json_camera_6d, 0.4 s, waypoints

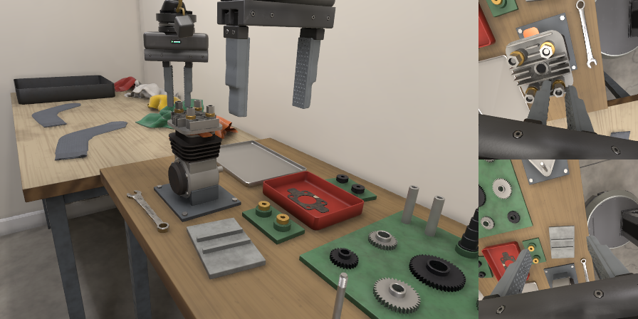R 35 -64 360, -3 93 37, -84 18 -52, 76. L -115 -114 643, -3 93 37, -100 0 -9, 21. Base. Camera 339, 3 -93 -37
{"right": {"position": [0.035, -0.064, 0.360], "rotation": [0.545, 0.328, -0.772, -0.838, 0.177, -0.516], "gripper": 0.076}, "left": {"position": [-0.115, -0.114, 0.643], "rotation": [0.079, 0.372, -0.925, -0.996, -0.002, -0.086], "gripper": 0.021}, "base": [0.000, 0.000, 0.000]}

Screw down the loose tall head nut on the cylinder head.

{"right": {"position": [0.035, -0.064, 0.360], "rotation": [0.544, 0.328, -0.772, -0.839, 0.177, -0.515], "gripper": 0.076}, "left": {"position": [-0.115, -0.114, 0.643], "rotation": [0.856, 0.218, -0.470, -0.517, 0.301, -0.802], "gripper": 0.021}, "base": [0.000, 0.000, 0.000]}
